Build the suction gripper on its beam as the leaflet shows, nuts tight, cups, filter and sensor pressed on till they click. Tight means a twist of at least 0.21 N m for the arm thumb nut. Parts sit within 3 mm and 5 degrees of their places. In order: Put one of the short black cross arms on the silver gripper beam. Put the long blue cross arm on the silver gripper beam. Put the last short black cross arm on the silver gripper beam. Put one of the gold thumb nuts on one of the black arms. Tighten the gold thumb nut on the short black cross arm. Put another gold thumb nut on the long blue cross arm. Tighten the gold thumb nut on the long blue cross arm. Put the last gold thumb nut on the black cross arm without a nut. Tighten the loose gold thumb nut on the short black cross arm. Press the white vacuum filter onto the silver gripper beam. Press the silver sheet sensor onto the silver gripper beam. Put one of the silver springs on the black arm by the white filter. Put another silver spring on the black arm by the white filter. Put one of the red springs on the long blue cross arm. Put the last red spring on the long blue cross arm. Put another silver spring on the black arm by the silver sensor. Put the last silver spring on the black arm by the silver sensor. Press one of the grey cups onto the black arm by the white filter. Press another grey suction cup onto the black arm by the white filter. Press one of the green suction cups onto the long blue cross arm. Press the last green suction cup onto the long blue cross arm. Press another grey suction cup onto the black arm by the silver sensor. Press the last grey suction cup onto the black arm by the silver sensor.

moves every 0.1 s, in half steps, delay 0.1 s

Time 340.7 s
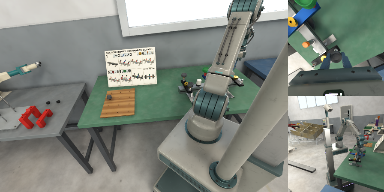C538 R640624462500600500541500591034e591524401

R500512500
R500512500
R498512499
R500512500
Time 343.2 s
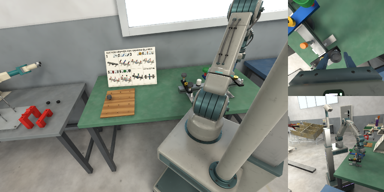C538 R640626462500600500541500591050e592525402

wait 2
R500480500
R498458499
R486434497
R468424497
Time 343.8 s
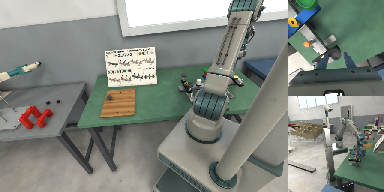C538 R639622462500600500541500591050e591523401

R436430495
R406448491
R385468489
R377484490
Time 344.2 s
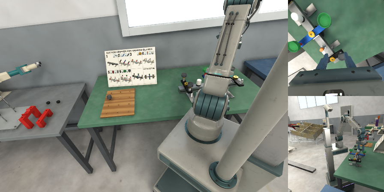C538 R627608461500600500541500591050e581515393

R377498490
R377504490
R377510490
R376514489
